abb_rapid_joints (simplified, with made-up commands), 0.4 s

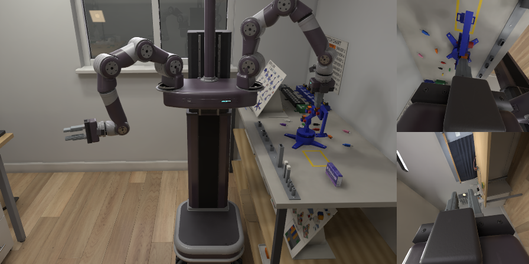R joints 51 58 37 99 18 -103 99, 302 -603 169, 35 -94 0, 8 3 -100, 26. L joints 66 -2 42 103 -16 40 -52, 147 481 245, -18 3 -98, 2 -100 -4, 0. Torso joints 782. Base. Camera 1479 -42 725, -91 -1 -42, -1 100 -1
T_ROB_R: MoveAbsJ [51.5,58.0,36.6,98.9,18.3,-102.8,99.1], v10, fine, tool0;
T_ROB_R: g_MoveTo 25.6;
T_ROB_L: MoveAbsJ [66.3,-1.8,42.4,103.2,-16.0,39.9,-52.3], v10, fine, tool0;
T_ROB_L: g_MoveTo 0.0;
Set_torso [781.7];
Set_base [0.0,0.0,0.0];

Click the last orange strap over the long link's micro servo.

T_ROB_R: MoveAbsJ [51.5,58.0,36.5,98.8,18.3,-102.7,99.1], v10, fine, tool0;
T_ROB_L: MoveAbsJ [65.8,-5.3,40.3,105.2,-13.6,44.0,-50.6], v80, fine, tool0;
T_ROB_L: g_MoveTo 21.4;
Set_base [0.3,-0.1,0.0];
